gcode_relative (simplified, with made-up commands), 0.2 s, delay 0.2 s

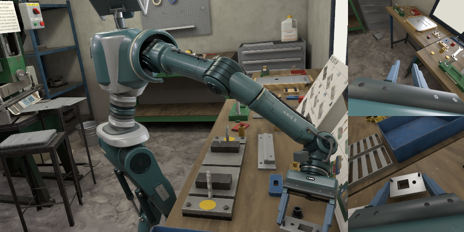R 68 -792 26, -73 -30 -62, -39 92 1, 84. L 470 327 225, 81 -2 -58, -3 -100 0, 32. Base. Camera -428 -1157 502, 46 83 -31, 85 -52 -12

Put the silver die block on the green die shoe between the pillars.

T1 G91 G1 X9.2 Y20.9 Z17.0 A-0.1 B0.2 C4.5 S73.6
